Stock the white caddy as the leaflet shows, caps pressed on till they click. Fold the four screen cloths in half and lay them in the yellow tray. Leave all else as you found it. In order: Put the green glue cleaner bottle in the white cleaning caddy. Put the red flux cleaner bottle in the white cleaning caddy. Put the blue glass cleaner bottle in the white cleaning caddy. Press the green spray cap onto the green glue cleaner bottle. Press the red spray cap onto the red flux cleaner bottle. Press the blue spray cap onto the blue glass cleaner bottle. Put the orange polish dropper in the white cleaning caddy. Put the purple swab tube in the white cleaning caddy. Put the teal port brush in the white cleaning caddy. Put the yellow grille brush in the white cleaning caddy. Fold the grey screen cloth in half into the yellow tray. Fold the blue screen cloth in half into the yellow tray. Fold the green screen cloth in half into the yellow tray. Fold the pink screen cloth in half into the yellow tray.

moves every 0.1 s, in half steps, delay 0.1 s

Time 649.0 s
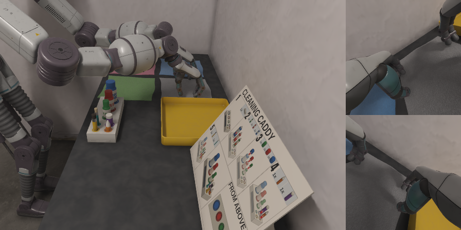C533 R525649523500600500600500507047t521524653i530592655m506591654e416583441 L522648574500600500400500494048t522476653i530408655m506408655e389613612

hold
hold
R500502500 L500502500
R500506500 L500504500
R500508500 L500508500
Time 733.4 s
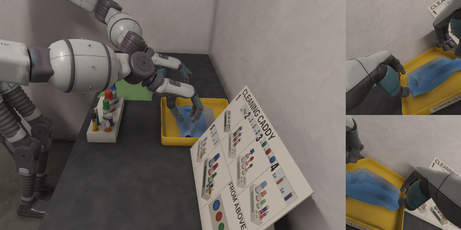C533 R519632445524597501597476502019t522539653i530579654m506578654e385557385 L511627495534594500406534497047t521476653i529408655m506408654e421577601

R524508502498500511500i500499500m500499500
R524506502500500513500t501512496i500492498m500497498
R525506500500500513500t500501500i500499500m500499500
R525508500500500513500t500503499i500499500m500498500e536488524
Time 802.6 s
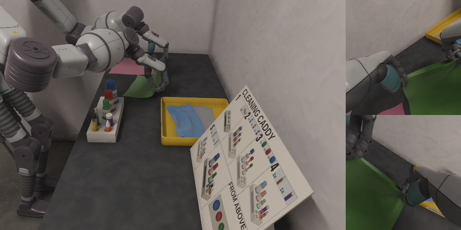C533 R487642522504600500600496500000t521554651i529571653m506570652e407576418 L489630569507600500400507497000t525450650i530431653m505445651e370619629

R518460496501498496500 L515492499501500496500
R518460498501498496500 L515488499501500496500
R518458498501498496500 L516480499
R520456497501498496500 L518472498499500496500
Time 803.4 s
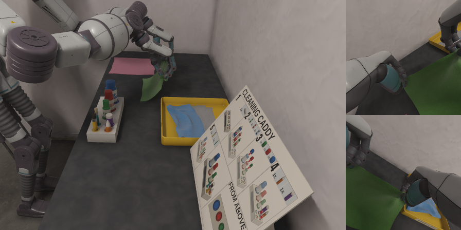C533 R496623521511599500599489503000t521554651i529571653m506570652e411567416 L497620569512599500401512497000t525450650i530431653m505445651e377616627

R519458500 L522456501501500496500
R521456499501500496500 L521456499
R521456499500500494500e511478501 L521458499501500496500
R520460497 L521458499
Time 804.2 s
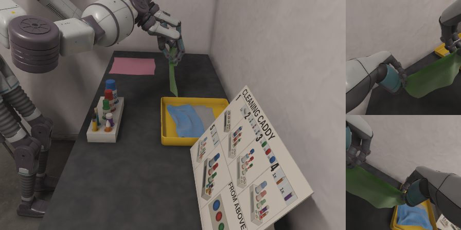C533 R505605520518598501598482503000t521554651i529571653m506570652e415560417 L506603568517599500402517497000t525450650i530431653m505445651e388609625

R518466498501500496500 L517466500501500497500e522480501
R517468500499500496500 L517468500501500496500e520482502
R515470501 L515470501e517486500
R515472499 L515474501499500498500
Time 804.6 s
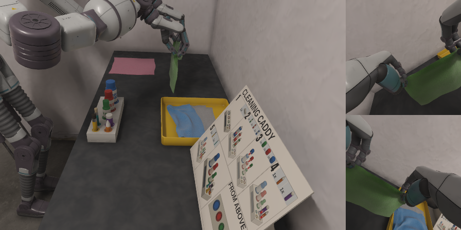C533 R509599520520598501598480503000t521554651i529571653m506570652e416558417 L509596568519598501402519497000t525450650i530431653m505445651e391606624

R515474499e507482502 L515474501
R510480499e507484502 L511480501499500498500
R506490498e503492501 L506488500
R502496499e500498500
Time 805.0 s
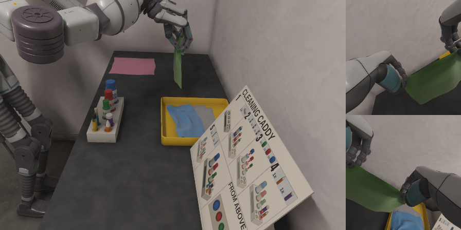C533 R512593520520598500598480503000t521554651i529571653m506570652e418555418 L512591568521598500402521497000t525450650i530431653m505445651e395603624

hold
hold
hold
hold
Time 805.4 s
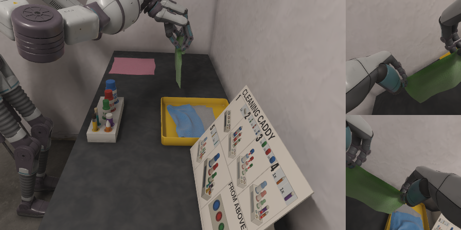C533 R512593520520598500598480503000t521554651i529571653m506570652e418555418 L513591568521598500402521497000t525450650i530431653m505445651e395603624

hold
hold
hold
hold
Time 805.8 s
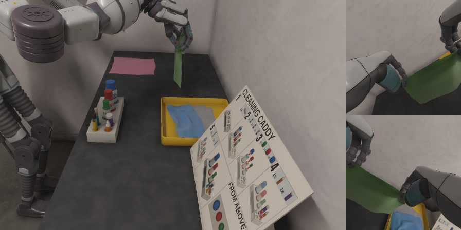C533 R512593520520598500598480503000t521554651i529571653m506570652e418555418 L513590568521598500402521497000t525450650i530431653m505445651e395603624

hold
hold
hold
hold
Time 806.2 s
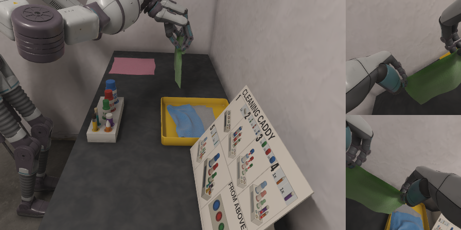C533 R512593520520598500598480503000t521554651i529571653m506570652e418555418 L513590568521598500402521497000t525450650i530431653m505445651e395603624

hold
hold
hold
hold
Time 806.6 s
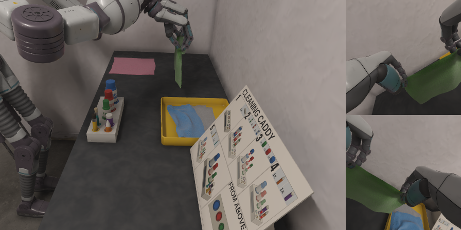C533 R512593520520598500598480503000t521554651i529571653m506570652e418555418 L513590568521598500402521497000t525450650i530431653m505445651e395603624

R507500489 L505498490
R514498478501500497500 L512498479501500497500
R520498466 L520498466
R522500459501500497500 L524500458501500497500
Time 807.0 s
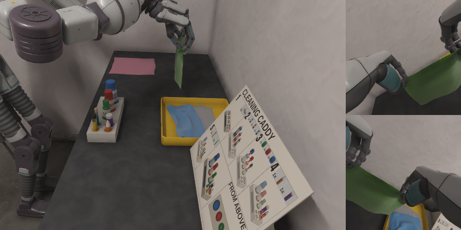C533 R514593516521598501598479503000t521554651i529571653m506570652e416555416 L515590565522598501402522497000t525450650i530431653m505445651e397602620

R524498454501500496500 L525498455501500496500
R525498455e487492475 L525500455
R525498455501500496500e488490477 L524498458499500496500
R525496455 L525500457501500496500
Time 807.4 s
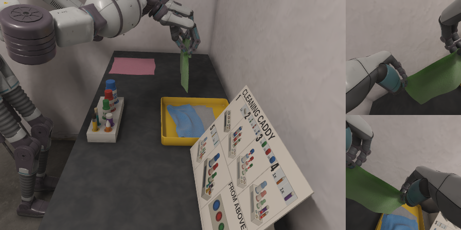C533 R520592507524597501597476503000t521554651i529571653m506570652e413553411 L520590555523597501403523497000t525450650i530431653m505445651e401601613

R525496457501500496500 L525498455501500496500
R525498455 L525498455501500496500e523480486
R525498455501500496500 L525498455e527468504
R525496457 L525498457499500496500e530462509
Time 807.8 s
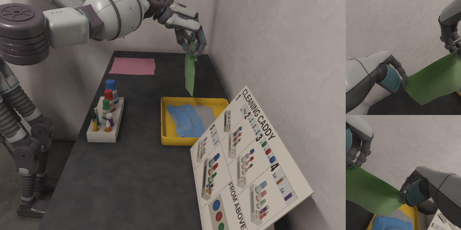C533 R525592497526597501596474503000t521554651i529571653m506570652e411552407 L526590545526597502403526497000t525450650i530431653m505445651e406597609

R525496457501500496500 L525498457499500496500e527464504
R525500455 L524500458499500496500e523474488
R525498455501500496500 L525496455499500496500
R525498455 L525500455501500496500
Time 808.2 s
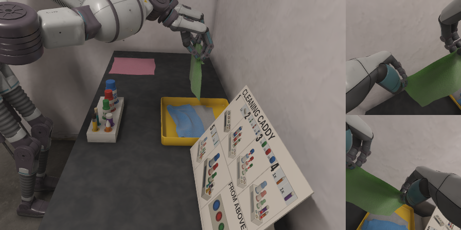C533 R530591489528596501596472503000t521554651i529571653m506570652e409551405 L531589537528596501404528497000t525450650i530431653m505445651e411591608

R525498455501500496500 L525500455
R527496455501502496500 L525498457501500496500
R525498457e492492488 L524498458499500496500
R525500457501500496500e494490489 L524500458499500496500
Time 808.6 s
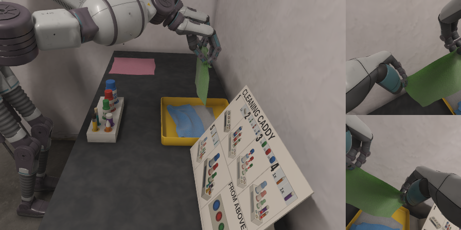C533 R536591480530595501595470502000t521554651i529571653m506570652e407551403 L536589528530595502405530497000t525450650i530431653m505445651e414588600

R525498457 L525500457500502494500
R525502457501500496500 L527502457
R527500457501500496500 L527502457501500496500
R527502457501500496500 L525502457500500494500
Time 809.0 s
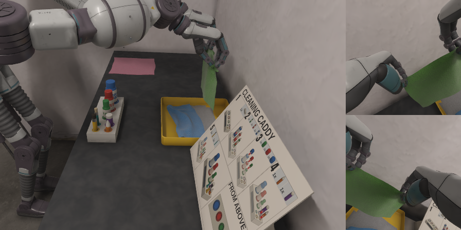C533 R542591470533594501594467503000t521554651i529571653m506570652e405550400 L543589518533594501406533497000t525450650i530431653m505445651e418585590

R527502457500500494500 L525504457500500494500
R526504459500500494500 L525504457500500494500e512480466
R528504459500500494500 L528502459e514476468
R528504459 L528504459500500494500e516470473
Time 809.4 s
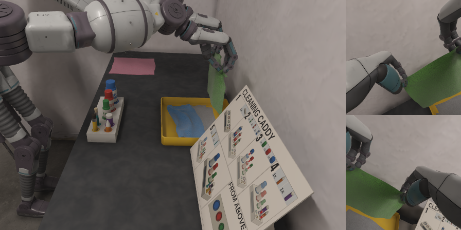C533 R548591461537593502593463503000t521554651i529571653m506570652e405550400 L548589509536593502407536497000t525450650i530431653m505445651e420580582

R528506459501502496500 L528508459e518464479
R529502460500500494500 L529502460498500494500e521456482
R524506464501500496500 L524504464498500494500e521456486
R519504470501500496500 L519504470e518460490
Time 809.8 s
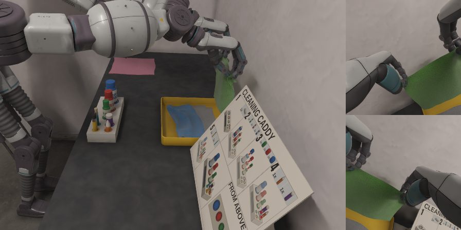C533 R553592453539592501592461503000t521554651i529571653m506570652e405550400 L554591501539592502408539497000t525450650i530431653m505445651e424574578

R516502478 L516502478e514468491
R511502483 L512502485499502498500e508478493
R506500492499500498500 L506502492e503490497
L501498497499500498500
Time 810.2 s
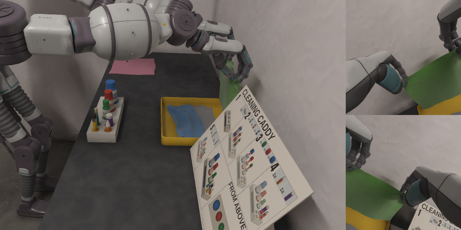C533 R556593449541591502591459503000t521554651i529571653m506570652e405549400 L557591497541591501409541498000t525449650i530431653m505445651e427566575

hold
R500500500
hold
hold
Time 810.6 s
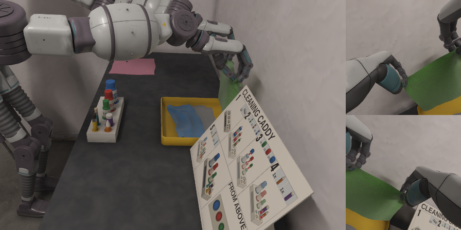C533 R556593449541591502591459503000t521554651i529571653m506570652e405550400 L557591497541591501409541497000t525449650i530431653m505445651e427566575

hold
hold
hold
hold
R501508502 L501508502e502496506
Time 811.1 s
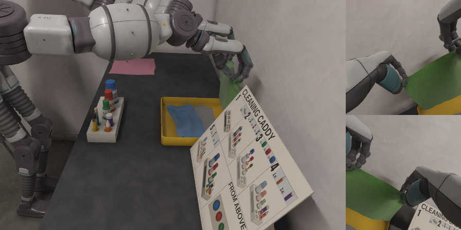C533 R556593449541591502591459503000t521554651i529571653m506570652e405550400 L557591497541591501409541497000t525449650i530431653m505445651e427566575

R501516504 L499516504e503494509
R500526506 L500526506e505494515
R501532508 L500532506e507490519
R499536509500502500500 L499536509e507490519
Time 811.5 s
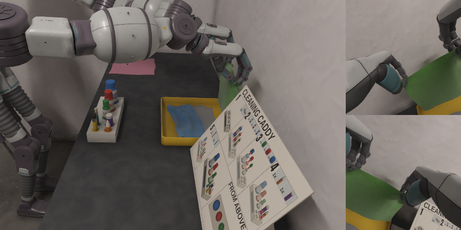C533 R556597450541591501591459503000t521554651i529571653m506570652e405551401 L557595497541591501409541497000t525449650i530431653m505445651e427565577

R499532509 L498532507e501498515
R494530508 L496530506
R492534507 L491534505499502503500
R491530503501500502500 L489532504499502504500
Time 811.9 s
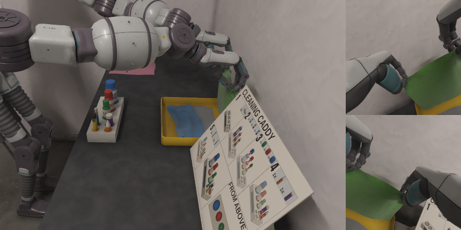C533 R555605451541591501591459502000t521554651i529571653m506570652e405556403 L556603499541591501409541498000t525449650i530431653m505445651e427566581

R489530504499500504500 L489530504500500506500
R484532501499500504500 L484530503
R481530500499500504500e494500494 L481528500499500504500
R480526498500500506500e493498492 L479528501500500506500
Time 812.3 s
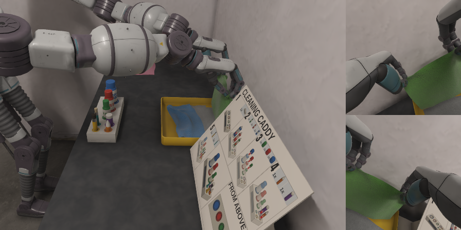C533 R553611452538592501592462502000t521554651i529571653m506570652e404558402 L553609500538592501408538497000t525449650i530431653m505445651e426569581

R481524500500500506500e493500492 L480526498500500506500
R478530499500500506500 L478530499500500506500
R478528499500500506500 L478530499500500506500
R480524498 L480524498
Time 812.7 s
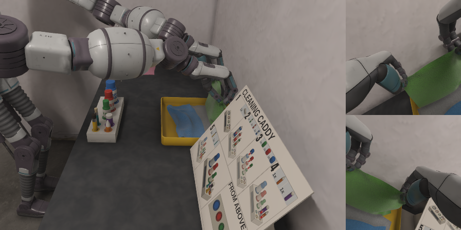C533 R548617452534594501594466502000t521554651i529571653m506570652e403558401 L548615500534594501406534497000t525450650i530431653m505445651e425573583

R478528499500500506500 L478528499499500504500
R477530500500500506500 L477528500500500506500
R477524502499500504500 L479524501500500506500e494508508
R477524500499500504500 L477526500500500506500e494508508
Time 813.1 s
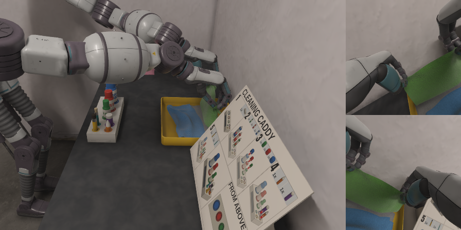C533 R543623452531595501595469502000t521554651i529571653m506570652e400560399 L543621499530595501405530497000t525450650i530431653m505445651e423576585

R477524500500500506500 L477528500500500506500
R477526500500500506500 L474526498
R477526500500500506500 L477524500499500504500
R476524498 L477524500500500506500
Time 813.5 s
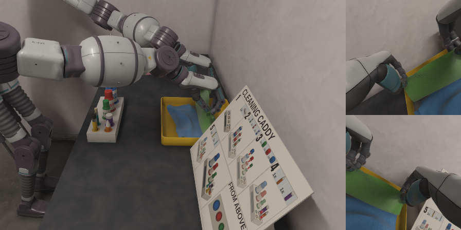C533 R537628452527596500596473502000t521554651i529571653m506570652e398561397 L538627499527596501404527497000t525450650i530431653m505445651e421580586

R476524498499500504500 L477524500500500506500
R474526498500500506500 L474524498500500506500
R475524502500500506500 L477524500
R479520501 L479520501501500504500
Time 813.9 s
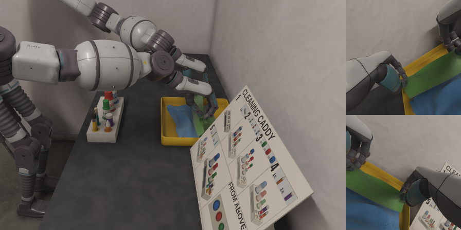C533 R532633451524597500597476502000t521554651i529571653m506570652e396562396 L533631499523597500403523497000t525450650i530431653m505445651e419582587

R483518500501500504500 L481520500501500504500
R487514498 L487514498499500504500
R491510499 L491510499e499500504
R496506499499500503500 L496504499
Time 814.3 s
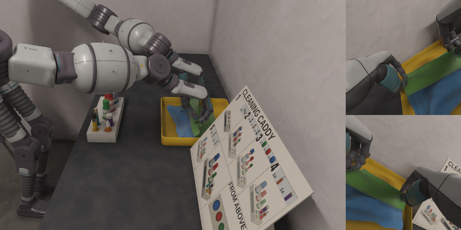C533 R529637451522598501598478502000t521554651i529571653m506570652e394563395 L529635499521598501402521497000t525450650i530431653m505445651e418585588

hold
hold
hold
hold
L500500500
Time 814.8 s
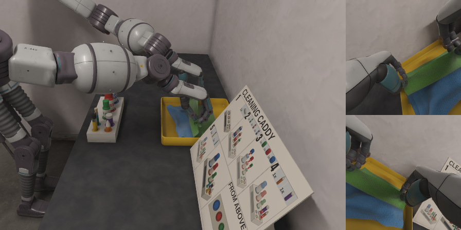C533 R529637451521598500598479502000t521554651i529571653m506570652e394563395 L529635499521598501402521497000t525450650i530431653m505445651e418584589

hold
R504498499 L504498501
R508494499 L509494501
R513490500500498500500e512488504 L515490499
R517488500 L516488499501500502500
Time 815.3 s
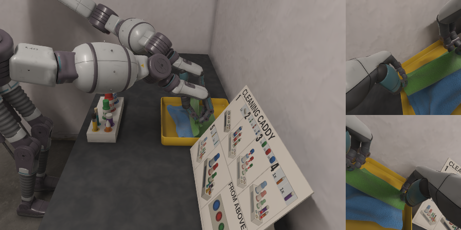C533 R530636451520598500598480503000t521554651i529571653m506570652e395562396 L531634499520598501402520497000t525450650i530431653m505445651e419583588

R519488500 L519488500
R519490500501500502500 L520490502
R519492500 L519492500
R522492501 L519492500
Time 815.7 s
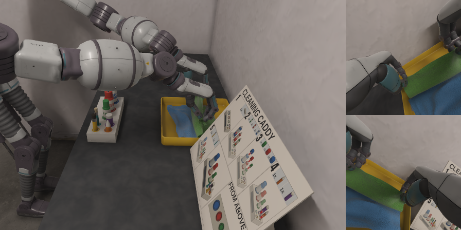C533 R534633451520598501598480503000t521554651i529571653m506570652e398560398 L535632499520598501402520497000t525450650i530431653m505445651e420581585

R520498502501500502500 L519496500501500502500
R521502499 L522500501
R521504499 L522502501
R519506500 L519504500498500501500
